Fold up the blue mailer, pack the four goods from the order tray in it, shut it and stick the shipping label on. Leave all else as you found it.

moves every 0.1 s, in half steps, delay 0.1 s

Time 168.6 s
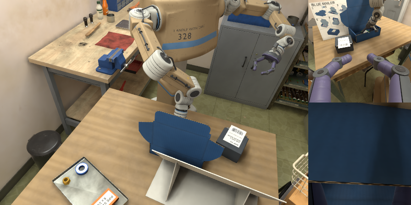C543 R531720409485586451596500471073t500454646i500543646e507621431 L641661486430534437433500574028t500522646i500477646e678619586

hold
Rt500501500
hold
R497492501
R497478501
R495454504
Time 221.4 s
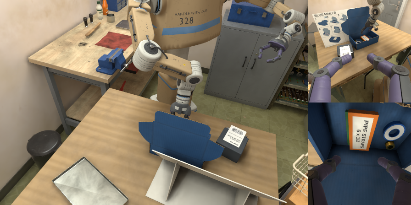C543 R532698409486587452596500473071t500456646i500543646e496612433 L640642484429534438434500575028t500522646i500477646e676609584

hold
B501501496
B502504488
B503507477
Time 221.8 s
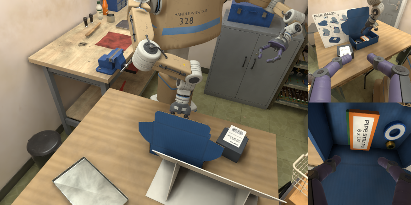C543 R531698409486587452596500472071t500456646i500543646e496612433 L640641483429534439435500576028t500522646i500477646e677609583

B505510467
B507513457
B508515448
B510518439
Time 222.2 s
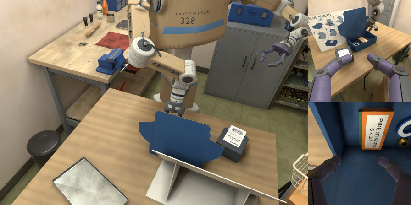C543 R522698411481587454592500462071t500456646i500543646e491612438 L639641473422534447444500583028t500522646i500477646e685609570

B511520432
B512521427
B512522424
B513524420
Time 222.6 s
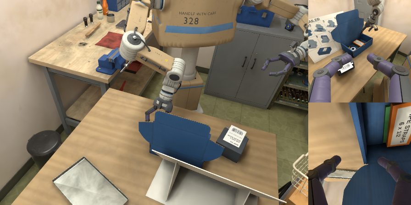C543 R508698417473587458584500446071t500456646i500543646e481612450 L634641457414534462459500591028t500522646i500477646e698609542

B514524419
B513523421
B512522424
B512521427
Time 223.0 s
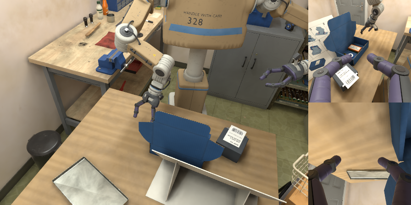C543 R492698428464587466569500428071t500456646i500543646e473612467 L624642438408534483482500598028t500522646i500477646e705609505

B512520432
B510518440
B508515448
B507513458
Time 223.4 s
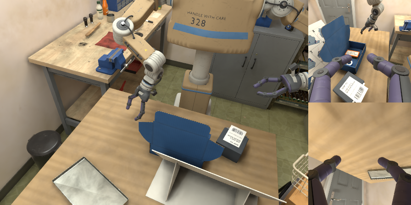C543 R480698442457587475551500414071t500456646i500543646e470612482 L610642422406534504504500600028t500522646i500477646e705609472

B505510468
B503506478
B501503489
hold
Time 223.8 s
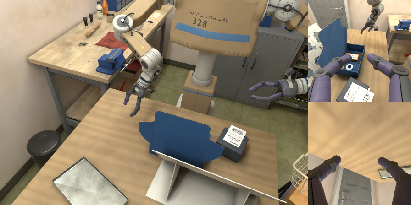C543 R476698448455587478543500410071t500456646i500543646e469612490 L604641417407534512513500599028t500522646i500477646e702609456

hold
hold
hold
hold
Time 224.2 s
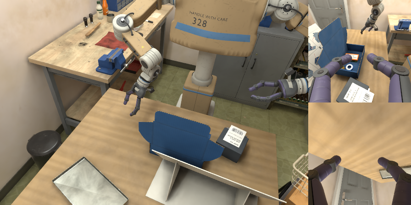C543 R476698448455587478543500410071t500456646i500543646e470612490 L604641417407534512513500599028t500522646i500477646e702609456

hold
hold
R509496501500504493500t500508500i500492500 L488504497499504506500t500501500
R521496497500508486500t500512500i500488500e501488494 L476516490495510511500
R538496488500512474500t500512500i500488500e499474490 L458530476493516519500
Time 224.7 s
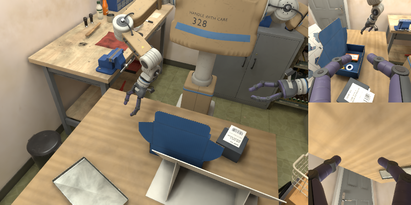C543 R476698448456587479543500410071t500456646i500543646e470612490 L604641417407534512513500599028t500522646i500477646e701610455

R553494483500518462500t500512500i500488500e496468491 L444540465493522526500
R564494481501522456500t500512500i500488500e493474496 L436546463492526528500
R572494479501524449500t500511500i500488500e496488500 L434544466492526528500
R573494482501524449500t500503499i500495499 L452530475492516521500
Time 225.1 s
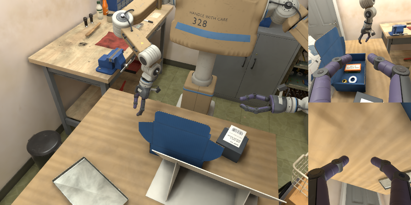C543 R488697444477596483529491405038t500473646i500527647e469607488 L592650410405516527529509595029t500523646i500477646e683619442

R574494483500524446500t500503500i500496500 L470516484493508512500
R574494483499524448500t500504499i500495498 L489506495495504504500
R577494482499524448500t500509498i500488497
R575496481499524448500t500501500i500497500
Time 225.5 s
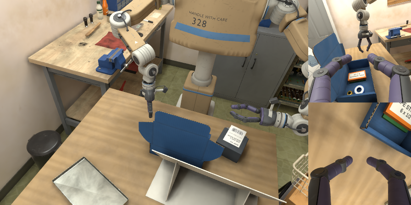C543 R504697440510598485507484401024t500480646i500520646e468609491 L585655405407507536536516592029t500523646i500477646e665617432

R575498478500524446500t500504499i500492498
R574498480500526446500t500496502i500505502
R575498481499526448500
R573498482500524451500 L499496506
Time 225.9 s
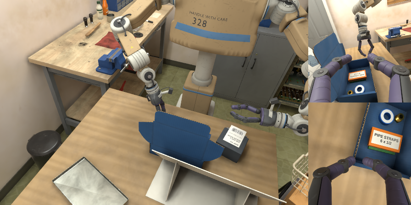C543 R521697434543588481483487402013t500484645i500513644e468617494 L585655405407507535536516592029t500523646i500477646e665617432

R573500482500524451500
R563508485499520457500
R551518489499516467500
R538532493499510478500
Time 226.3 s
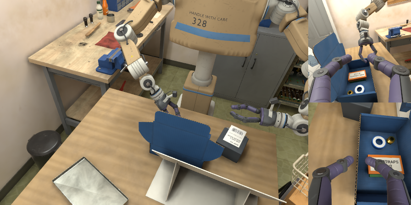C543 R535697430564572473466495406021t500481646i500518646e472627498 L585655405407507535536516592029t500523646i500477646e665617432

R526540495
R517544499498500496500
R510538499
R507530500
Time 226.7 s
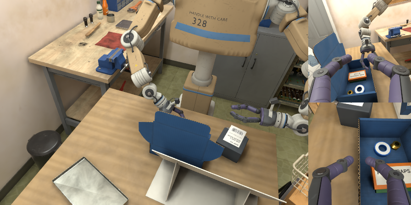C543 R543705428572563470461500408022t500481646i500518646e480633497 L585655405407507535536516592029t500523646i500477646e665617432

R504516500
R502506504
R500500504
hold
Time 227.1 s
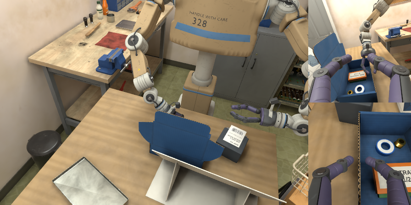C543 R544710427572563470461500408022t500481646i500518646e484635495 L585655405407507535536516592029t500523646i500477646e665617432

hold
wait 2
L496496507
L496494507
L496494507
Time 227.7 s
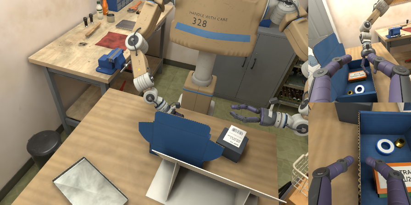C543 R544710427571563469461500408022t500481646i500518646e484635495 L585655405407507535536516592029t500523646i500477646e665617432

hold
hold
Rt500505500i500496501
Rt500506500
Rt500506500i500495500
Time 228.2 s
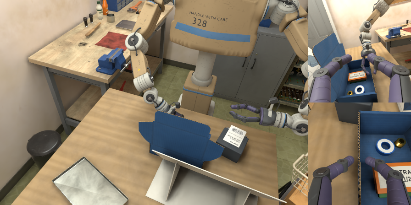C543 R544710427571563469461500408018t500483646i500517647e484635495 L585655405407507535536516592029t500523646i500477646e665617432

Rt500506500i500494500
Rt500506500i500494500
Rt500506500i500494500
Rt500506500i500494500
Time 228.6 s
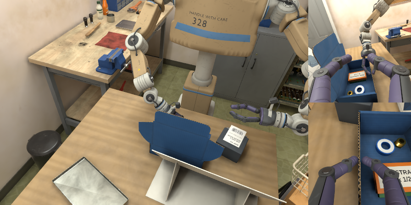C543 R544710427571563469461500408005t500490647i500511647e484635495 L585655405407507535536516592029t500523646i500477646e665617432

Rt500502499i500498499
Rt500505497i500492496
R500498507t500511494i500484491
R502496515t500517491i500477487
R506496528t500515492e484502511
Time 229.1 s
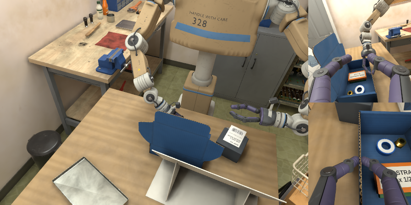C543 R545710428571563469461500408000t500493646i500508646e484635495 L585655405407507535536516592029t500523646i500477646e665617432

R510496537t500515492e478504517
R512496545e477510526
R513496551
R516496554
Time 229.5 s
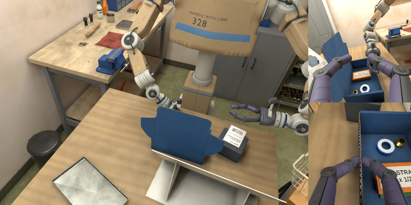C543 R547710434571563469461500408000t500494645i500507646e479636501 L585655405407507535536516592029t500523646i500477646e665617432

R516496557
R515496556
R514496553
R515496552
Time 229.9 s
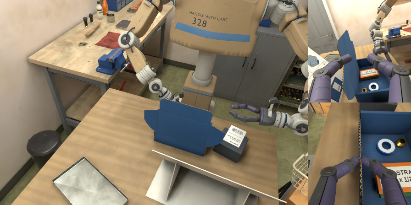C543 R551710447571563469461500408000t500494645i500507646e474640510 L585655405407507535536516592029t500523646i500477646e665617432

R515498552
R513498551
R512496541
R507498530
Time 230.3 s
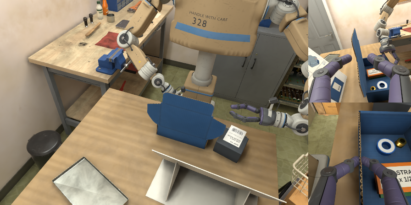C543 R554710457571563469461499408000t500494645i500507646e472642517 L585655405407507535536516592029t500523646i500477646e665617432

R505498519
R501496510
hold
hold
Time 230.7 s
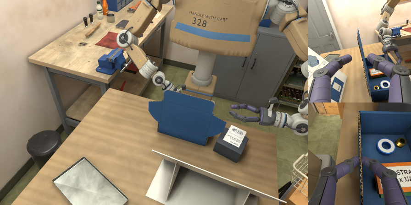C543 R555710460571563469461500408000t500494645i500507646e471643520 L585655405407507535536516592029t500523646i500477646e665617432

R501498503 L484496511t500497500i500504500
L468496518i500504499
L445498525500498500500i500503500
L429496531t500496499i500505499
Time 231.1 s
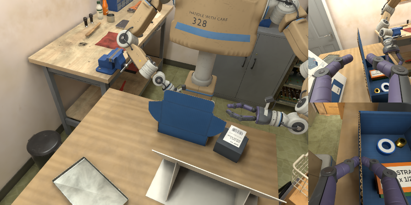C543 R555710460571563469461500408000t500494645i500507646e471643520 L580655407407507535536516592023t500520646i500480646e664618433

L429496531500498500500t500501500i500499500
L436496526t500495499i500506499
L455498519t500501501i500499501
L473498514i500499501
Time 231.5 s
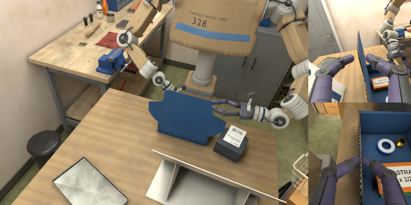C543 R555710460571563469461500408000t500494645i500507646e471643520 L566655413406507535535516592018t500518645i500483645e660624435

L488496509
hold
hold
hold
hold
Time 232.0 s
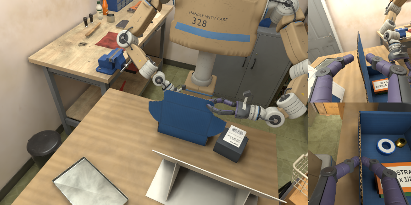C543 R555710460571563469461500408000t500494645i500507646e471643520 L563655413406507534535516592021t500519646i500482646e659626435

hold
hold
L501498503
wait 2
Lt500495500i500505500
hold
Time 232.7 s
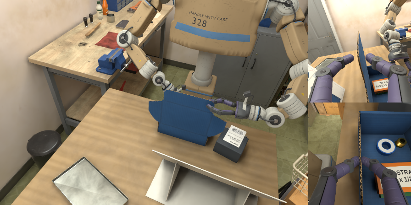C543 R555710460571563469461500408000t500494645i500507646e471643520 L563655413406507534535516592021t500519646i500481646e659626435

Lt500495500i500505500
Lt500495500i500505500
Lt500495500i500505500
Lt500495500i500505500
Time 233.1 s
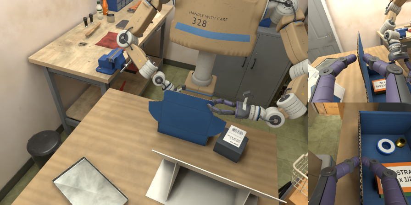C543 R555710460571563469461500408000t500494645i500507646e471643520 L563655413406507534535516592008t500513646i500487647e659626435

Lt500495500i500505500
Lt500495500i500505500
Lt500499500i500503500
L500498500492500502500t500494497i500509496
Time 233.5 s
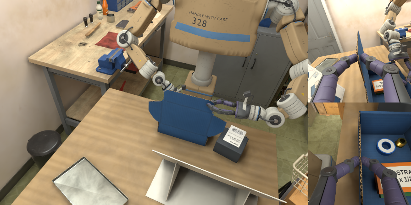C543 R555710460571563469461500408000t500494645i500507646e471643520 L563655413406507534535516592000t500508647i500491647e659626435

L498498496482500506500t500488493i500518490
L495500492470502510500t500484491i500524486
L496502491460502515500i500523487
L499504497453500515500t500484492
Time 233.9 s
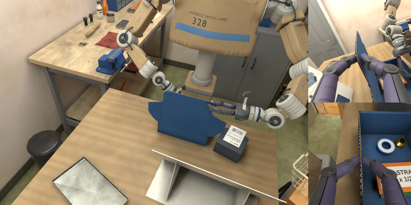C543 R555710460571563469461500408000t500494645i500507646e471643520 L562655412406507534534533588000t500507646i500493646e658625434

L502506504447498517500
Rt500514493i500477487 L505510510447496517500
L506514513448496515500
L507520516449494513500
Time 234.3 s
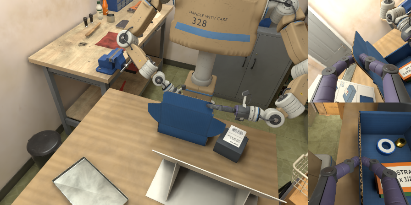C543 R555710460571563469461500408000t500494645i500507646e471643520 L563656412405506530527567570000t500506645i500490647e661626436

L507526519450492512500t500487493i500527486
L509532520449490511500
L508534521451490510500
L507536519450490509500
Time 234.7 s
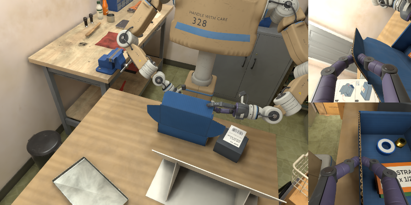C543 R555710460571563469461500408000t500494645i500507646e471643520 L564660415403507522515590541000t500504645i500489647e667629440

L507534519451490507500
L507532516449490506500
L506532513449490506500
L504532509448490503500e509510512
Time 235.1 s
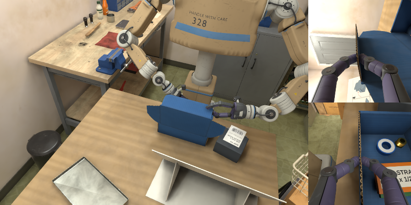C543 R555710460571563469461500408000t500494645i500507646e471643520 L565666417401507514508599511000t500505645i500491647e672633445

L503536507447488502500e505510510
L501534503450488502500
L500530500455486500500
L500524500465488499500
